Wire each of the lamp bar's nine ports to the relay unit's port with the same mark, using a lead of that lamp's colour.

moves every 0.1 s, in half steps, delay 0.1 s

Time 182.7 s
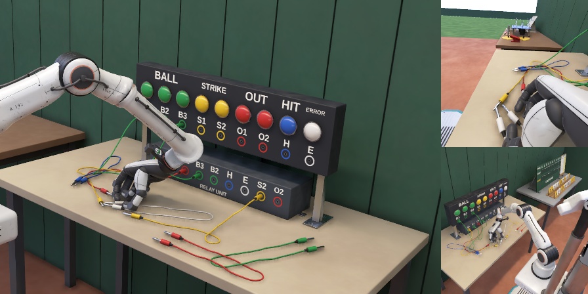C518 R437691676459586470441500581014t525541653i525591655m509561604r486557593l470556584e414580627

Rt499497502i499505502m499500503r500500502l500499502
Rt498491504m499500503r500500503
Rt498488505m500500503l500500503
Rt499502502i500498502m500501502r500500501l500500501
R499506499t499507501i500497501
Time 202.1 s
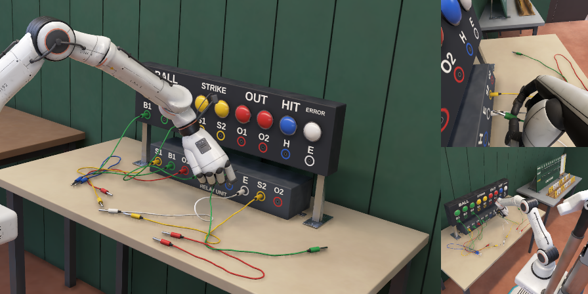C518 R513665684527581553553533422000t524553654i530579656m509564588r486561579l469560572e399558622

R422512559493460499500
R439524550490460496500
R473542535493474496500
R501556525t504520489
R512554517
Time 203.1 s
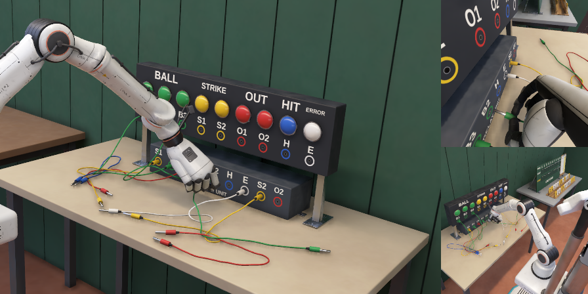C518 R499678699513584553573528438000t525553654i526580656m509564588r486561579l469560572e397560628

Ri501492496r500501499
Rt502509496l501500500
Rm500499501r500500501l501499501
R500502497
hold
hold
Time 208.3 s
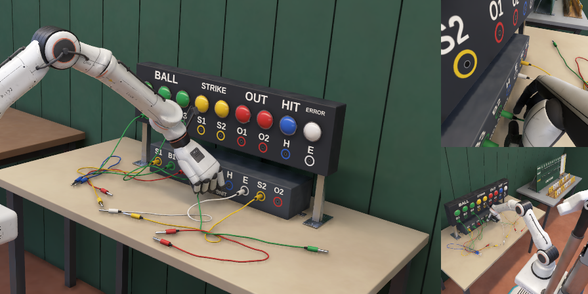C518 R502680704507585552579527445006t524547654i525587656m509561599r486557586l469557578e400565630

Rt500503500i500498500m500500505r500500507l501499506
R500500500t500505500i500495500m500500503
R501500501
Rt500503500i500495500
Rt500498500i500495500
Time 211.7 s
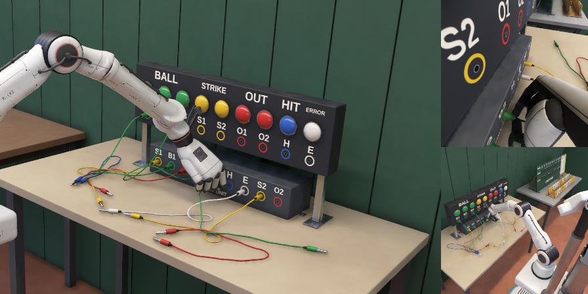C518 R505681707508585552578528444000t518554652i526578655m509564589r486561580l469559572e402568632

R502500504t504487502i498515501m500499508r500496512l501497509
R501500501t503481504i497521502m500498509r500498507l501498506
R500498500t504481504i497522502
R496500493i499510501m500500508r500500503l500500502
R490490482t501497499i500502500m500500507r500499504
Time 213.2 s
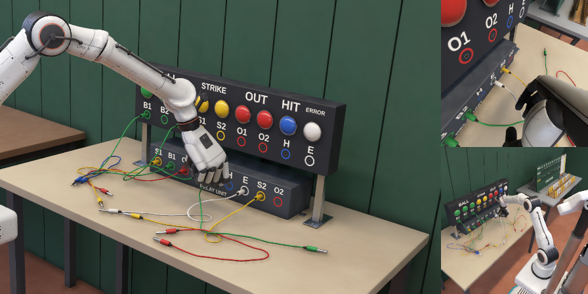C518 R499665680483589543581537455025t524534655i523599656m509562605r486557594l470556584e399555616

R490504452499458518500
R489510454500454517500
R486512456505452515500
R483512457507448513500
R483514457509446511500
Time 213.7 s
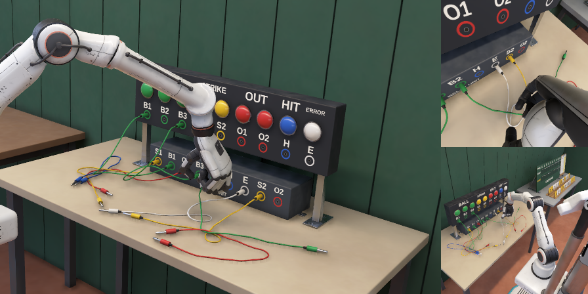C518 R495666666454584529585551489025t524534655i523599656m509562605r486557594l470556584e406559610

R483514457510446510500
R482516458513446507500
R482516458516444504500
R481518459518444504500
R482518461520446502500
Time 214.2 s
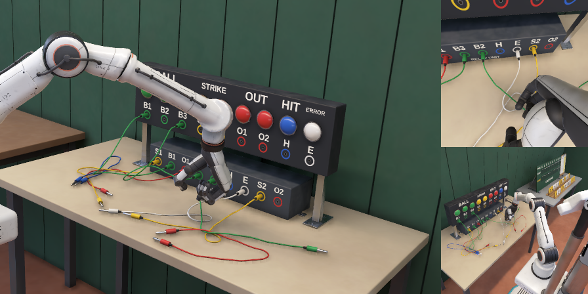C518 R490669654438578509575555538025t524534655i523599656m509562605r486557594l470556584e413565605

R482518461524448501500
R482518461525448499500
R482520464527448498500
R482520464530450498500
R481522462531452496500
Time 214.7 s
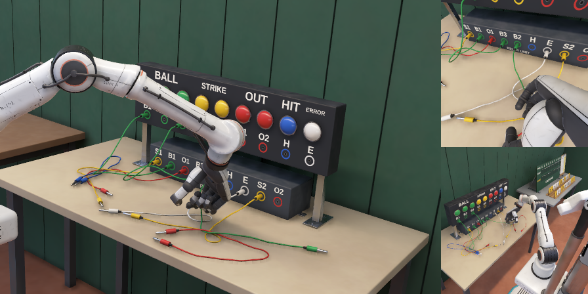C518 R485675642440579493540538583025t524534655i523599656m509562605r486557594l470556584e421574598

R482522461532454495500
R482520464534458496500
R485520469531464496500
R488518475525472497500
R490514482518480498500
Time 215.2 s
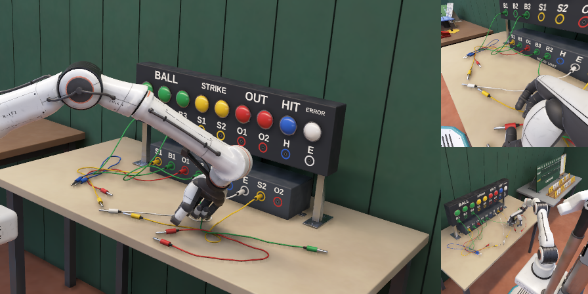C518 R481680633447585495505508600025t524534655i523599656m509562605r486557594l470556584e426582593

R494510486513488498500
R497504492507494498500
hold
hold
R499510510499498501500t500504500i500497500
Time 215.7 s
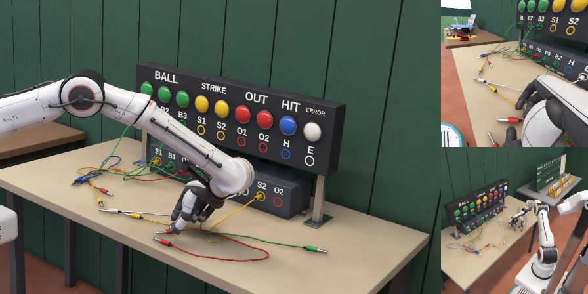C518 R480682630449586499497500600025t524534655i523599656m509562605r486557594l470556584e427584591

R499520518t500506500i500495500
R498528517499498501500
R499528510i500495500
R497526506i500495500
R499522501t501501500i501495500
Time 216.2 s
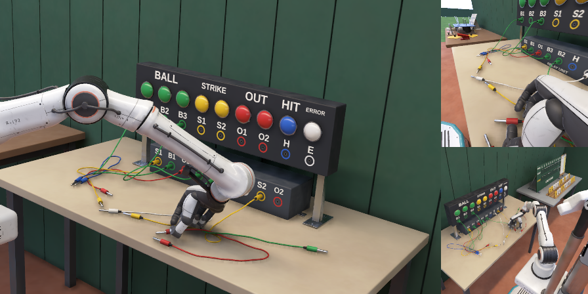C518 R480688634448585497495501600016t524540655i524593657m509562605r486557594l470556584e429590594

R499516499t501502500i501495500
R499510499t500503500i500495500
Rt500504500i500495500
R499508499i500495500
Rt499504500i500496500
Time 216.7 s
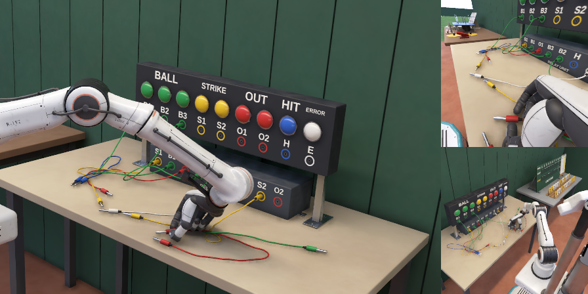C518 R480690634449586497495500600010t525543655i525586656m509562605r486557594l470556584e429590594

Rt499504500i501496501
Rt499504500i501496501
R497510500t499504500i500496500
Rt499504500i500495500
Rt499502499i500498499
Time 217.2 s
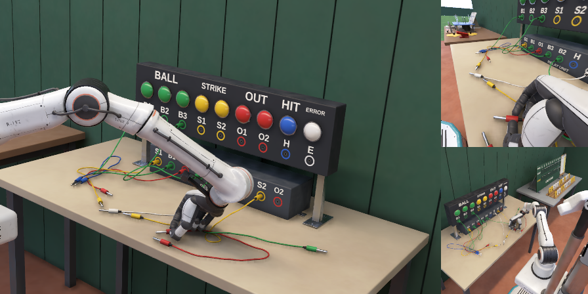C518 R480690634449586498495500600002t526548654i526580657m509562605r486557594l470556584e429590594

Rt500508497i502492496m500500497r500500497l500500498
Rt501514494i503486493m500499495r500500496l501500496
Rt501516493i503485492r500500496l501501496
Rt500516493i502486492m500500495r500500496l501501496
R496506499i501486492m500500495r500500496l500501497
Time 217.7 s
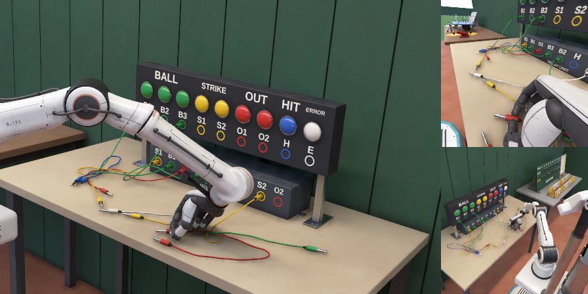C518 R481691634449586497495500600000t526549654i529577656m509561601r486557590l470556581e429590594

R496490499m500500496r500500496l500501497
R497472500t500517492m500500496r500501496l500501497
R507450513t502516493i496487493m500500496r500501496l500501497
R521440528t503511496i495492496m500500496r499501496l500501497
R535438550t503508496i496493496m500501496r499501496l500501497
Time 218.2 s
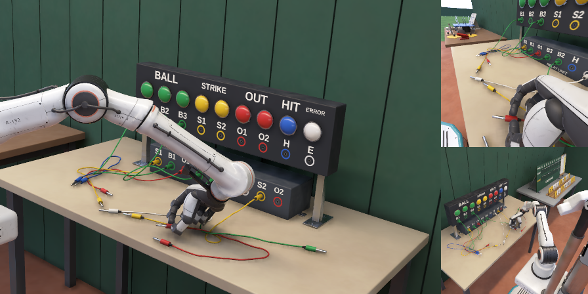C518 R481685635448586497495500600000t522550655i532577656m509561594r486558584l470558576e428588594

R546442565499502501500t503510495i500490494l500501497
R542458557489512503500t503512495i501488493m500502498r500502498
R536472537477528503500t503514493i502486492
R533482520470538502500t503515493i502485491r500502499
R534484513469544501500t503516492i502484490
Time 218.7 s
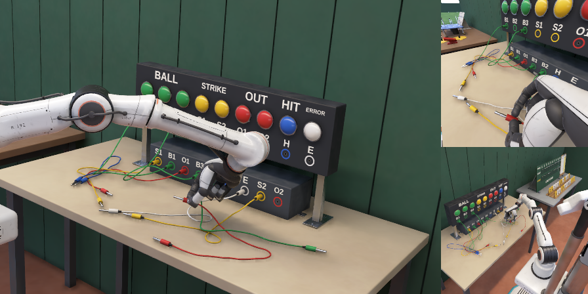C518 R491671648446584495505510599000t523550655i528578657m509563589r486560580l469560572e429595600

R537488508470548499500
R540490505472550498500
R540490505476550496500
R543490505477550495500
R544490503479552493500
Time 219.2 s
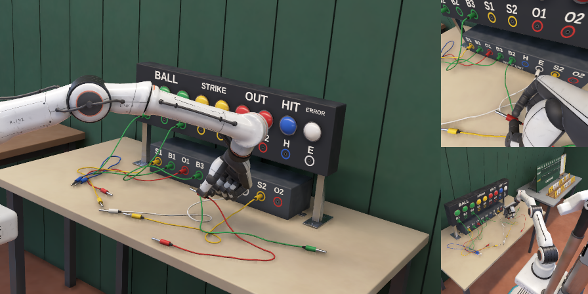C518 R501668651442581497545536582000t523550655i526577657m509564589r486561579l469560572e427589602

R547492503481554493500
R547494503484554493500
R547496503486554492500
R547496503487554490500
R548498502491556489500t501516492
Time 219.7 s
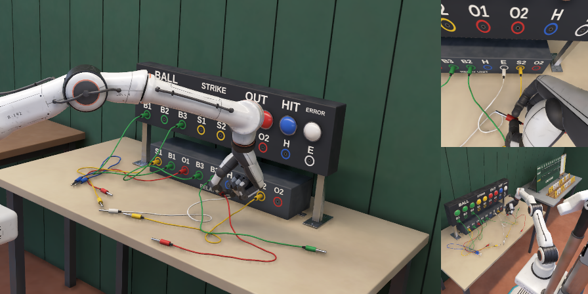C518 R516665653448584513581544538000t523550655i526577657m509564589r486561579l469560572e424582604

R547500503494556489500
R547500503495554487500
R547502503497554486500
R547502503500556486500
R545504505504554484500
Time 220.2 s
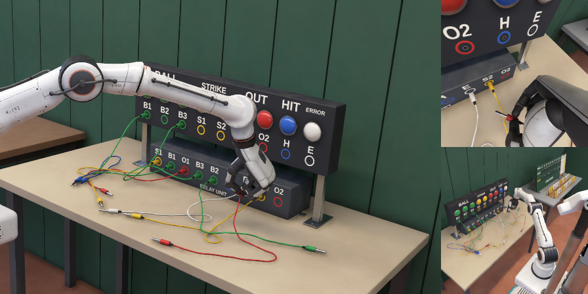C518 R530666655467589533592538490000t523550655i526577657m509564589r486561579l469560572e421577607

R543504505507552481500
R538506503509550481500
R534506505512546484500
R528512505514544486500
R524514506515542487500
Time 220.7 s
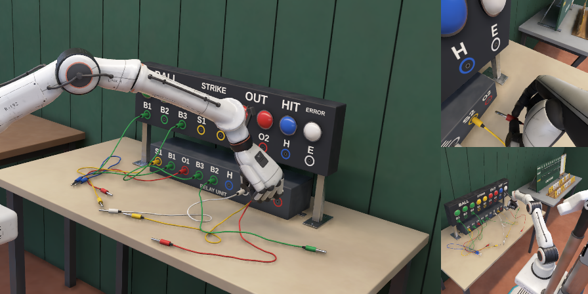C518 R542667657495588548584529455000t523550655i526577657m509564589r486561579l469560572e419575608

R519534512511528491500
R516556518
R513558518500502497500
R509540514t500514493i503485491
R504520507t500516492i503484490
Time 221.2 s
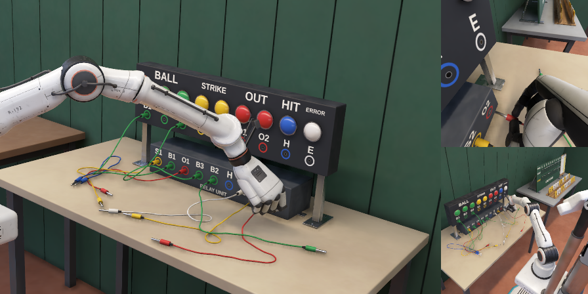C518 R548677661511584554575528441000t523550655i526577657m509564589r486561579l469560572e421581612

Rt500513494i503486492m500501499
Rt500508496i500491495r499501499
Rt502506497i497494496
Ri500493496
Ri501492495
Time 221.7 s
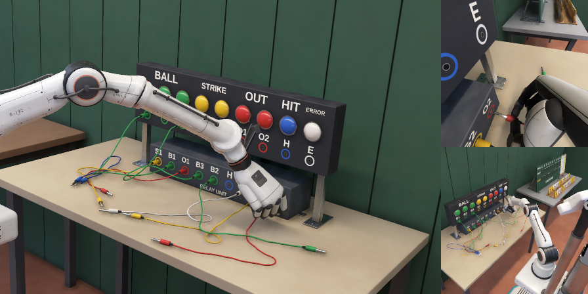C518 R549680662512584554575528441000t520550654i526577657m509565588r485561579l469560572e422583613

hold
hold
hold
R502504504
R504508507500498500500
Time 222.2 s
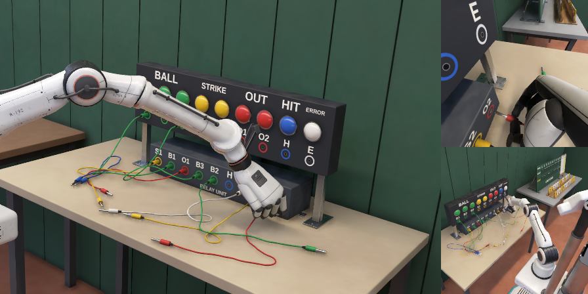C518 R549680662512584554575528441000t521550654i526577657m509565588r485561579l469560572e422583613

R506508508
R506502508
R504498507
R503500506
R503500506
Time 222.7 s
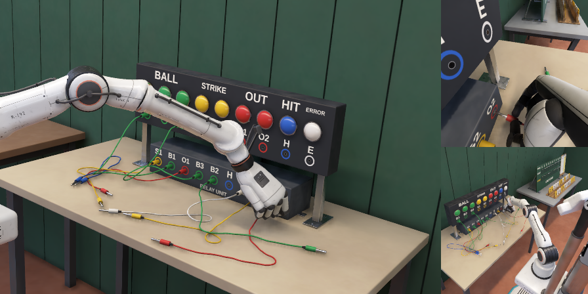C518 R551681665511584554576528441000t521550654i526577657m509565588r485561579l469560572e423587614

R502498504
R501494501
R501492501
R501492501
R503492503
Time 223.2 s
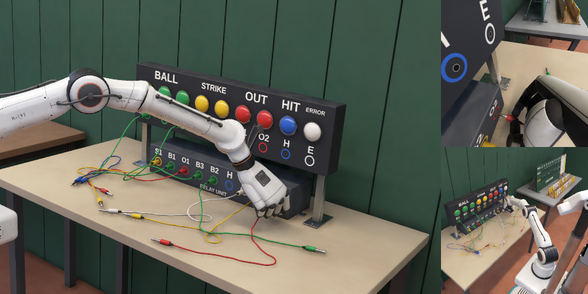C518 R551680666511584554576528441000t521550654i526577657m509565588r485561579l469560572e423588614

R504490504
R504492504
R503494503
Rt501509496i502490494m500499501l500500501
Rt501507497i502492495
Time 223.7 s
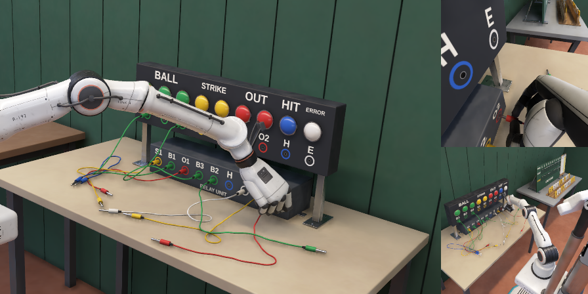C518 R553679666511584554576528441000t521550654i526578657m509565588r485561579l469560572e424589615

hold
Rl501500500
hold
hold
R503500506t501508496i501490494r500500501
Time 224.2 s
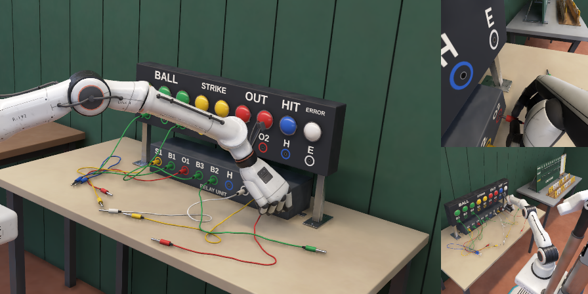C518 R553679666511584554576528441000t521550654i527578657m509564589r485561579l468560572e424589615

R506500511t501512495i502488492
R510502515t502515493i503485490
R513502518t503517492i504482489
R512502520t504520491i504480487r500500499
R512500520t506522489i505478485
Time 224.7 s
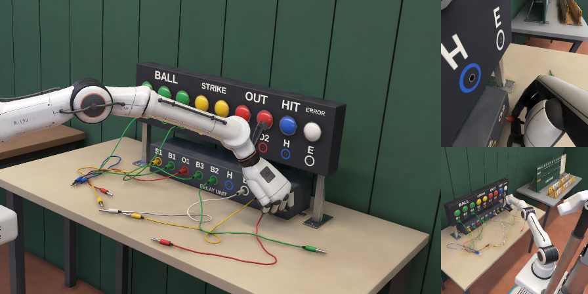C518 R555679669511584554576528441000t518550654i526577657m509564589r485561580l469560572e425594616

R512502517t506525488i505476483
R507500513t507526487i505475482
R507500510
R506500508
Rt509526487i505475483
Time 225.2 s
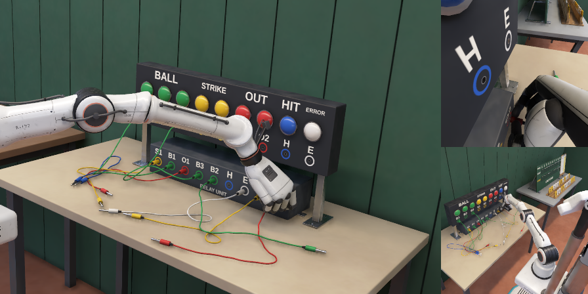C518 R557679672511584554576528441000t518551653i526577657m509564589r486561579l469560572e426601617

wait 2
R504500504t505514494i503487492
R503500503t500501500i500499500
R501500501t499499500i499501500
R500500500t500498500i499502500
R497504497t500498500i499503500
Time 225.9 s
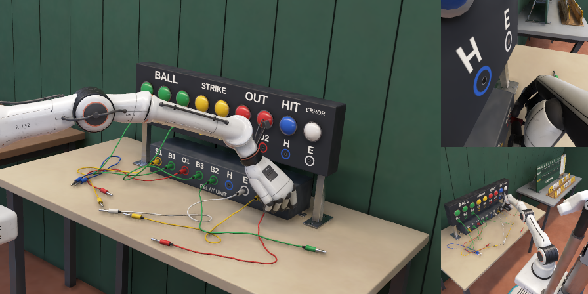C518 R557679672511584554576528441001t517549654i526578657m509564589r486561579l469560572e426600617

R494504494t500498500i499503500
R488506489t503494501i498509500m500499506r500498505l501498504
R483506481t506494501m500498510
R481504479t505497501i499505500m500498511r500497509l501497508
R483502483t503502500m500500508r500499506l500499505
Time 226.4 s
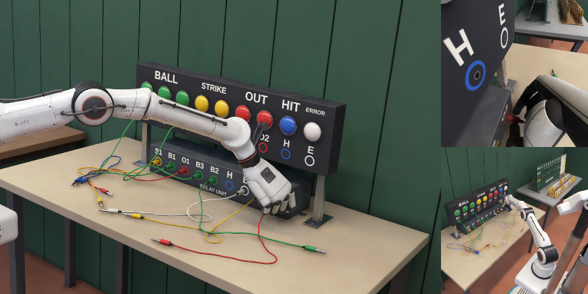C518 R555680670511584554576528441010t521543654i525586657m509562595r486559583l469558575e425595616

R488502492t501504500m500500503r500500505
Rm500500503r500500503l501500502
Rt501502500m499500503r500500503l501500502
R499500499r500500503l501500502
Rt501502500i501496499r500499503l501499503
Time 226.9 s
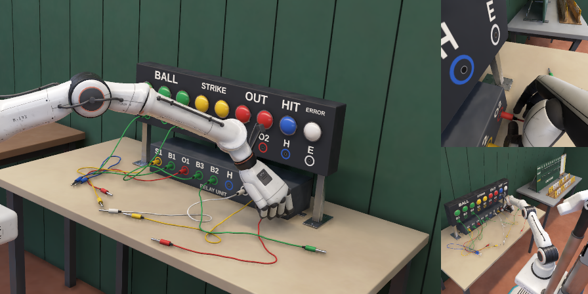C518 R553680667511583554576528441007t524546655i525588657m509561604r486558591l469556582e424590615

Rt500504500i501494499
R499498501t500504500
Rt500503500i500495500
Rt500498500i500495500
Ri500495500
